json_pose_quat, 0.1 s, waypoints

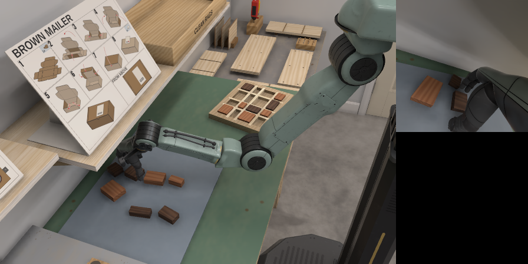R 730 170 70, 0 -1 -100, 87 -50 0, 81, tips 20 6 148, 30 106 150, 9 106 149, -14 49 80. Base. Camera 122 996 1050, 30 -71 -64, -93 -36 -3
{"arm": {"position": [0.730, 0.170, 0.070], "rotation": [0.003, 0.866, 0.499, -0.004], "gripper": 0.081, "thumb": [0.020, 0.006, 0.148], "index": [0.030, 0.106, 0.150], "middle": [0.009, 0.106, 0.149], "ring": [-0.014, 0.049, 0.080]}, "base": [0.000, 0.000, 0.000]}

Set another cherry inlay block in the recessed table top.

{"arm": {"position": [0.761, 0.226, 0.069], "rotation": [0.003, 0.851, 0.526, 0.003], "middle": [0.009, 0.106, 0.150]}}
